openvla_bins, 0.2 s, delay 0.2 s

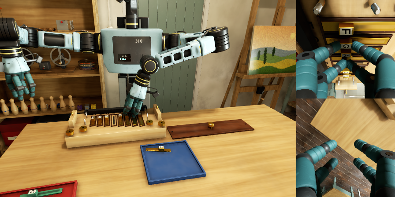R -453 -18 654, 0 92 40, 80 24 -54, 27, tips 19 -22 131, 19 22 131, -19 22 131, -19 -22 131. L -80 58 775, -38 87 31, 18 40 -90, 15, tips 19 16 130, 19 -15 131, -19 -4 131, -19 7 131. Base. Camera 442, 1 -92 -40

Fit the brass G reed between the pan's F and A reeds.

128 128 128 128 128 128 63 128 128 128 128 128 128 128 128 128 128 128 128 127 131 129 128 128 128 0 128 128 128 128 128 128 128 128 127 128 128 127 128 128 128
